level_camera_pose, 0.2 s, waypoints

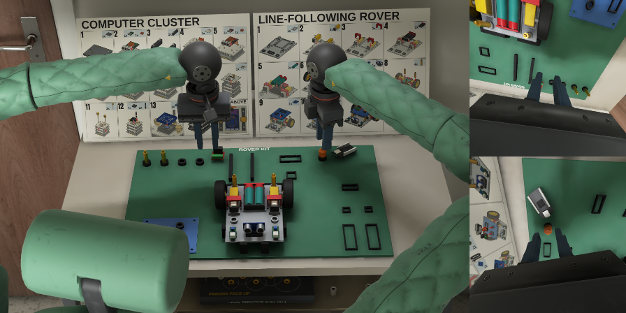R 156 1123 1416, 0 100 0, 24 0 -97, 30. L -108 1067 1349, 1 100 0, -100 1 2, 22. Camera 1190, -3 64 77, 100 4 0
R539781604500600500524500403030 L473767587501600500400501502022

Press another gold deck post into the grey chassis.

L459768594500600500400500501022
